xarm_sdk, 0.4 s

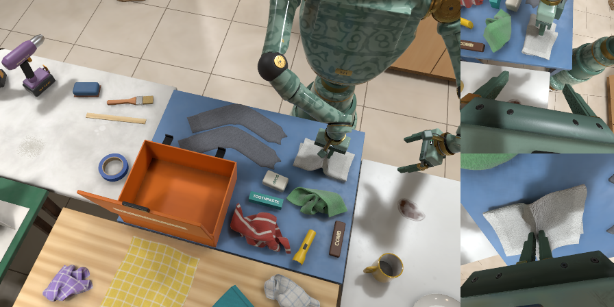R 401 8 49, -1 0 -100, -13 -99 0, 8. L 420 243 187, -6 -57 -82, -99 11 -1, 110. Base. Camera 1170 -130 1368, -46 -14 -88, -26 97 -2
right.set_servo_cartesian([401.2, 8.3, 49.0, 179.8, 0.3, -7.5])
right.set_gripper_position(64)
left.set_servo_cartesian([420.1, 242.7, 187.2, -179.4, -35.0, -96.9])
left.set_gripper_position(850)
base.move(0.0, 0.0, 0.0)

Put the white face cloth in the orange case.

right.set_servo_cartesian([401.5, 8.5, 66.3, 179.8, 0.4, -7.6])
right.set_gripper_position(46)
left.set_servo_cartesian([420.0, 242.6, 187.4, -179.4, -35.0, -96.9])
base.move(0.1, 0.1, 0.0)
